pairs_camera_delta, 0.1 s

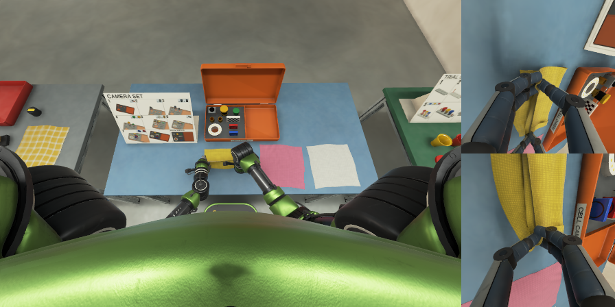R 44 36 964, -4 -14 99, -6 -99 -14, 0, tips 0 -3 146, 12 2 146, -12 6 148. L -134 52 958, 1 -15 99, -12 -98 -14, 0, tips 0 6 146, 12 -2 147, -12 -4 148. Base. Head 0 69. Camera 953, 0 -36 -93

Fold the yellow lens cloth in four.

R: position x=+1 y=+7 z=+1 rotation rx=-0.4 ry=+0.3 rz=-0.5 thumb thumb_x=+0 thumb_y=+14 thumb_z=-7 index index_x=+0 index_y=-10 index_z=-5 middle middle_x=+0 middle_y=-14 middle_z=-7 | L: position x=+0 y=+8 z=+1 rotation rx=-0.4 ry=+0.0 rz=-0.4 thumb thumb_x=+0 thumb_y=-14 thumb_z=-7 index index_x=+0 index_y=+11 index_z=-5 middle middle_x=+0 middle_y=+13 middle_z=-7 | base forward=+0 left=+0 turn_left=+0.0 | head pan=+0.0 tilt=-0.1
